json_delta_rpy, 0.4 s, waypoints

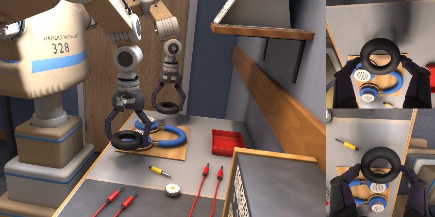R 361 -171 73, 1 0 -100, -100 0 -1, 90, tips 0 -54 146, 0 53 147. L 433 150 72, -1 0 -100, 100 0 -1, 90, tips 0 53 146, 0 -54 147. Base. Camera 557 -835 419, -14 93 -34, 98 17 6

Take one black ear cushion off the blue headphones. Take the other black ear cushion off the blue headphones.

{"right": {"position": {"x": -4.4, "y": -76.2, "z": -20.3}, "rotation": {"roll": -0.4, "pitch": 0.2, "yaw": 0.0}, "grip": 0.60, "thumb": {"thumb_x": 0.0, "thumb_y": 39.0, "thumb_z": -6.5}, "index": {"index_x": 0.0, "index_y": -56.4, "index_z": -13.9}}, "left": {"position": {"x": 27.4, "y": 32.9, "z": -50.3}, "rotation": {"roll": 0.2, "pitch": -0.3, "yaw": 0.0}, "grip": 0.60, "thumb": {"thumb_x": 0.0, "thumb_y": -37.7, "thumb_z": -5.7}, "index": {"index_x": 0.0, "index_y": 56.5, "index_z": -13.8}}}
